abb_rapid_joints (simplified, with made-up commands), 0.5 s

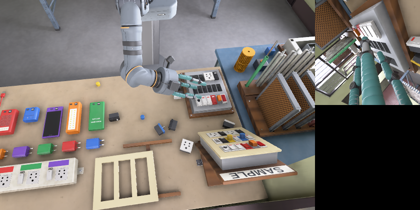R joints 6 -1 55 86 42 85 -84, 642 198 91, -1 88 -48, 18 -47 -86, 50. Torso joints 639. Base. Camera 1081 -36 773, -49 7 -87, 13 99 1
MoveAbsJ [6.4,-0.6,55.0,86.1,42.0,85.1,-83.7], v10, fine, tool0;
g_MoveTo 50.0;
Set_torso [639.0];
Set_base [0.0,0.0,0.0];

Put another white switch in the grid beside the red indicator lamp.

MoveAbsJ [-2.5,-2.9,26.5,110.6,17.3,53.8,-68.2], v300, fine, tool0;
Set_base [0.0,-0.1,0.0];
